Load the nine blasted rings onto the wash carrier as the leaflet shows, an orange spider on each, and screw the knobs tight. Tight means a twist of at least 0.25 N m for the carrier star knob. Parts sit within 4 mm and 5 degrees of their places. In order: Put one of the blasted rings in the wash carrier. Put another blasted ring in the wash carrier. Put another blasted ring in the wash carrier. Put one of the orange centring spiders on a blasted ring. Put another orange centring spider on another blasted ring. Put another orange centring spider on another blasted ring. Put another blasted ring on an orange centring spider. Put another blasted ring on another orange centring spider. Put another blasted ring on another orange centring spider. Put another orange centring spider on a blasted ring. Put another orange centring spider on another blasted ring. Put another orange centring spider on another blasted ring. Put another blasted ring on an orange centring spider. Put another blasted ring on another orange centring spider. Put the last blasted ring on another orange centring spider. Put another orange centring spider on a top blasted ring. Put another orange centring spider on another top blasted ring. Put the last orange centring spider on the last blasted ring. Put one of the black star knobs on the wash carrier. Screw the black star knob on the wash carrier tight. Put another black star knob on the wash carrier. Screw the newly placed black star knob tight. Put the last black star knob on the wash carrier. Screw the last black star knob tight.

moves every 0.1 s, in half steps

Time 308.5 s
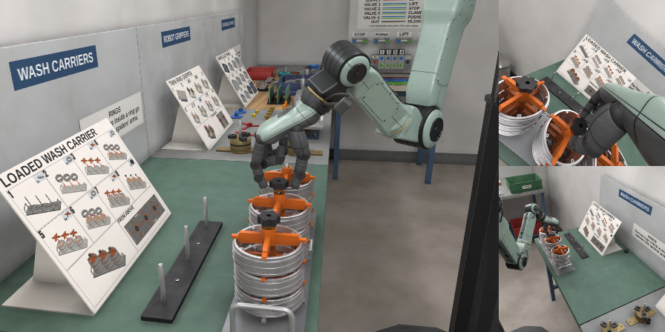C520 R516582464500600501400500502030t519523649i520590650m508553581r487550572e601569514

R500498500498420501500t500489500i500511500m499500507r500499507
R499498498498422501500t500489500i500511500m499499506r500499506
R499498498497424500500t500491500i500508500m500499505
R500500500497424500500t500495500
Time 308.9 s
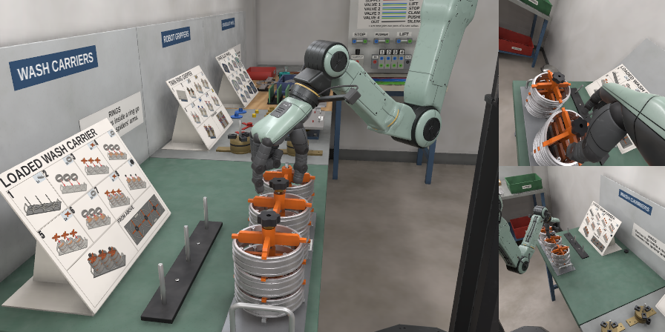C520 R516582464500600500416500446048t519510649i520602650m508552588r487549579e602570520

R500500497497422500500r500500501
R500498493499420498500m500500501
R498498491500418500500
R499500488500414500500
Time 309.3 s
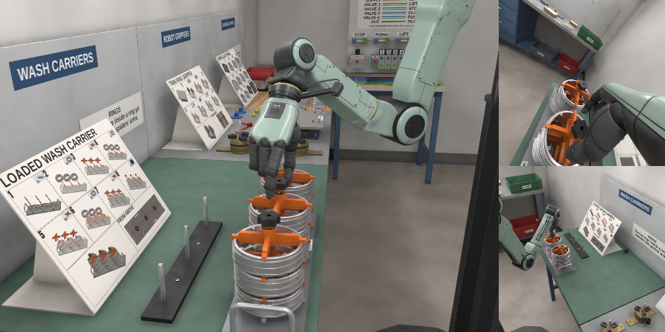C520 R516583463499600501462500407049t519509649i520603650m508552590r487549580e594568520

R499500486499412498500
R498498487499436498500
R499498486
R509500478
